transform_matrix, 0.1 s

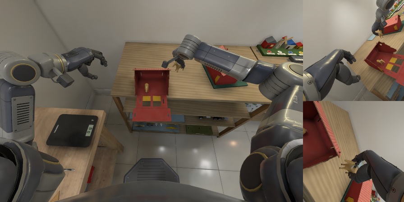R 631 -165 1046, 15 -40 -90, 93 36 0, 18, tips 15 29 124, 24 62 126, 6 63 125, -10 42 56, -22 42 51. L 468 214 1160, 33 -19 -93, -80 47 -38, 48, tips 15 -16 125, 24 -78 126, 7 -79 125, -10 -40 66, -21 -39 60. Base. Head 0 58. Camera 103 1 1509, 53 0 -85, 0 -100 0
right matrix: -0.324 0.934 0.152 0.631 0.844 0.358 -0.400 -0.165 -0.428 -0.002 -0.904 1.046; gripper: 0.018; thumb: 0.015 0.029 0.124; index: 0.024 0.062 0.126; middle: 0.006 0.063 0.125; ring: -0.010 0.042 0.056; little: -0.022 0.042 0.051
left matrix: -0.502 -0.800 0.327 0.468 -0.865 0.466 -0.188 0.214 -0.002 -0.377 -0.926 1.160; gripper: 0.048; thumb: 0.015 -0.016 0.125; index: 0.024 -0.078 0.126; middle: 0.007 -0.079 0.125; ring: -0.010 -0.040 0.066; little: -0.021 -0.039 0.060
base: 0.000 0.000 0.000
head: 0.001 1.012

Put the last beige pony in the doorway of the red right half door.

right matrix: -0.460 0.862 0.216 0.625 0.778 0.508 -0.370 -0.147 -0.428 -0.002 -0.904 1.062; gripper: 0.003; thumb: 0.016 0.042 0.121; index: 0.023 0.054 0.124; middle: 0.006 0.058 0.123; little: -0.021 0.042 0.051
left matrix: -0.502 -0.801 0.327 0.468 -0.865 0.466 -0.187 0.214 -0.002 -0.377 -0.926 1.160; thumb: 0.015 -0.015 0.125; index: 0.024 -0.079 0.126
head: 0.002 1.011
